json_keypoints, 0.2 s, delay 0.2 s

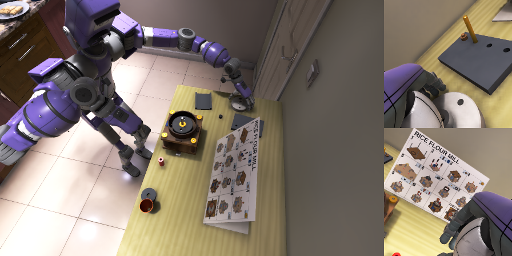R 458 -215 1162, 1 0 -100, 98 18 1, 14, tips 15 33 125, 21 61 125, 4 61 125, -13 61 122. L 675 353 885, -1 -6 -100, -99 12 0, 96, tips 15 17 120, 21 -111 121, 4 -112 123, -12 -112 119. Base. Camera 816 -452 1786, -27 48 -83, 86 50 1
{"right": {"points": [457.0, -215.3, 1281.8, 441.1, -217.9, 1161.7, 474.3, -212.0, 1161.9], "thumb": [15.3, 32.6, 124.6], "index": [21.1, 61.3, 125.4], "middle": [4.4, 61.4, 125.4], "ring": [-12.7, 61.3, 121.6]}, "left": {"points": [676.4, 359.9, 1004.6, 617.4, 360.4, 885.1, 732.5, 345.9, 884.6], "thumb": [15.1, 17.3, 120.1], "index": [20.9, -111.0, 121.2], "middle": [4.1, -112.0, 122.5], "ring": [-12.5, -112.1, 118.6]}, "base": [0.0, 0.0, 0.000]}

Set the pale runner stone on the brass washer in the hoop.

{"right": {"points": [456.8, -215.3, 1281.8, 441.0, -217.9, 1161.7, 474.2, -212.0, 1162.0], "thumb": [15.2, 32.7, 124.6], "ring": [-12.7, 61.0, 121.9]}, "left": {"points": [675.7, 359.8, 1002.5, 617.1, 360.8, 882.7, 732.2, 346.3, 882.5], "thumb": [15.0, 14.8, 121.6], "index": [20.9, -108.5, 122.7], "middle": [4.1, -109.0, 124.0], "ring": [-12.5, -109.6, 120.1]}}
